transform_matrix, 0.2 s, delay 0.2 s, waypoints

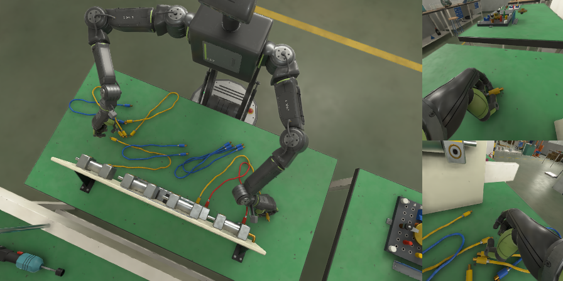R 541 -361 911, 29 33 -90, 73 -68 -1, 14, tips 17 27 106, 17 68 107, 6 43 74, -10 41 66, -21 39 59. L 589 433 847, 40 30 -87, 59 -81 0, 0, tips 17 -36 105, 18 -58 107, 7 -44 66, -10 -41 58, -21 -41 53. Base. Camera 653 190 2110, -22 -9 -97, -39 92 0
right matrix: 0.615 0.734 0.288 0.541 0.658 -0.679 0.325 -0.361 0.435 -0.010 -0.901 0.911; gripper: 0.014; thumb: 0.017 0.027 0.106; index: 0.017 0.068 0.107; middle: 0.006 0.043 0.074; ring: -0.010 0.041 0.066; little: -0.021 0.039 0.059
left matrix: 0.700 0.589 0.403 0.589 0.509 -0.808 0.296 0.433 0.500 -0.002 -0.866 0.847; gripper: 0.000; thumb: 0.017 -0.036 0.105; index: 0.018 -0.058 0.107; middle: 0.007 -0.044 0.066; ring: -0.010 -0.041 0.058; little: -0.021 -0.041 0.053
base: 0.000 0.000 0.000

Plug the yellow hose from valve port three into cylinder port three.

right matrix: 0.614 0.735 0.288 0.545 0.660 -0.678 0.325 -0.294 0.434 -0.010 -0.901 0.911; index: 0.017 0.069 0.107; ring: -0.010 0.041 0.065
left matrix: 0.740 0.505 0.445 0.580 0.525 -0.847 0.088 0.429 0.421 0.168 -0.891 0.897; gripper: 0.001; thumb: 0.019 -0.050 0.097; index: 0.021 -0.043 0.099; middle: 0.007 -0.045 0.063; ring: -0.010 -0.042 0.055; little: -0.022 -0.042 0.050
base: 0.000 0.000 -0.001
